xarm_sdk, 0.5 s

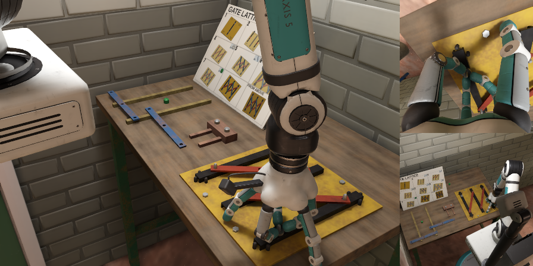R 421 -224 20, 0 0 -100, 97 23 0, 15, tips 0 -15 132, 91 -29 145, 9 12 132, -10 13 133, -89 -29 145. Base. Camera 40 -538 512, 48 71 -52, 83 -56 0
arm.set_servo_cartesian([421.2, -224.4, 20.2, -179.9, 0.1, 103.6])
arm.set_gripper_position(79)
arm.move_thumb(0.0, -15.1, 132.4)
arm.move_index(91.0, -29.4, 144.6)
arm.move_middle(8.7, 12.3, 132.3)
arm.move_ring(-9.5, 12.7, 132.6)
arm.move_little(-88.8, -28.6, 144.8)
base.move(0.0, 0.0, 0.0)

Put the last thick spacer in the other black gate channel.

arm.set_servo_cartesian([421.5, -224.9, 18.8, -179.9, 0.2, 103.5])
arm.set_gripper_position(108)
arm.move_thumb(0.0, -18.8, 132.2)
arm.move_index(92.9, -30.0, 144.0)
arm.move_middle(10.9, 15.1, 132.1)
arm.move_ring(-11.5, 15.8, 132.5)
arm.move_little(-90.4, -29.1, 144.3)
